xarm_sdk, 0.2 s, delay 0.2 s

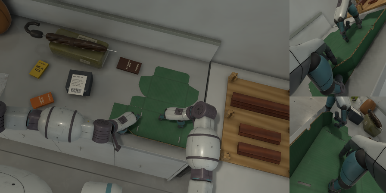R 525 -454 22, 1 -1 -100, 29 96 0, 56, tips 21 6 154, 21 112 155, 8 54 93. L 485 -243 25, 16 -13 -98, -73 65 -20, 20, tips 24 -27 134, 26 -82 135, 9 -54 93. Base. Camera 31 -229 1342, 43 -5 -90, 7 -99 9
right.set_servo_cartesian([524.9, -453.6, 22.4, -179.8, 0.9, 163.2])
right.set_gripper_position(402)
right.move_thumb(21.3, 6.3, 153.7)
right.move_index(21.4, 112.0, 154.5)
right.move_middle(8.5, 54.0, 92.5)
left.set_servo_cartesian([484.8, -242.5, 25.0, -168.3, 0.4, -131.7])
left.set_gripper_position(146)
left.move_thumb(24.2, -27.3, 133.8)
left.move_index(25.7, -82.0, 135.2)
left.move_middle(8.6, -54.4, 92.9)
base.move(0.0, 0.0, 0.0)

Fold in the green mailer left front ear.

right.set_servo_cartesian([523.4, -455.7, 8.3, -179.6, 0.4, 163.2])
right.set_gripper_position(414)
right.move_thumb(22.8, 1.1, 152.8)
right.move_index(21.8, 105.8, 155.4)
right.move_middle(8.5, 54.0, 92.7)
left.set_servo_cartesian([500.2, -270.0, 31.0, -168.5, 0.0, -149.0])
left.set_gripper_position(0)
left.move_thumb(25.8, -47.9, 127.1)
left.move_index(28.5, -65.7, 127.5)
left.move_middle(8.6, -53.9, 89.4)
base.move(0.0, 0.2, 0.0)
